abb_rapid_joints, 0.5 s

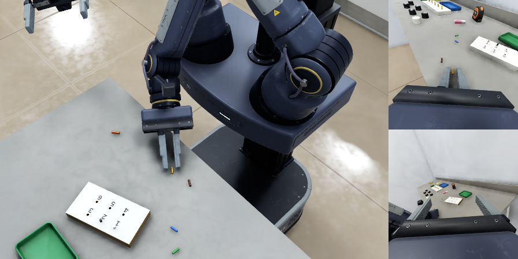R joints 39 10 0 120 71 80 51, 410 -235 227, 53 84 -7, 82 -53 -20, 110. L joints -76 68 -33 117 -51 52 -30, 383 95 16, 51 70 -50, 81 -59 0, 16. Torso joints 482. Camera 681 494 777, -41 -45 -79, -74 67 0
T_ROB_R: MoveAbsJ [38.8,9.7,-0.2,120.2,71.2,80.0,50.9], vmax, fine, tool0;
T_ROB_R: g_MoveTo 110.0;
T_ROB_L: MoveAbsJ [-76.2,67.6,-32.5,117.1,-51.0,51.6,-30.0], vmax, fine, tool0;
T_ROB_L: g_MoveTo 15.6;
Set_torso [482.1];

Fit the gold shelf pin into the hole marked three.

T_ROB_L: MoveAbsJ [-76.2,67.5,-32.6,117.5,-51.4,50.8,-29.6], vmax, fine, tool0;
T_ROB_L: g_MoveTo 12.5;
